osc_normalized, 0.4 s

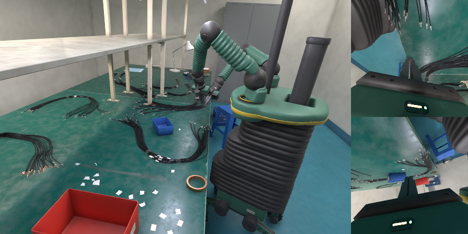R 405 -9 868, 0 87 -50, -100 0 0, 1. L 406 13 899, 0 -50 -87, 100 0 0, 7. Base. Camera -143 1218 1362, 49 -77 -41, -83 -56 6

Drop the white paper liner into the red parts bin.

[0.000, 0.000, 0.000, 0.000, 0.000, 0.000, 1.00, 0.002, 0.024, 0.038, 0.000, 0.000, 0.000, 0.85, 0.000, 0.000, 0.000]
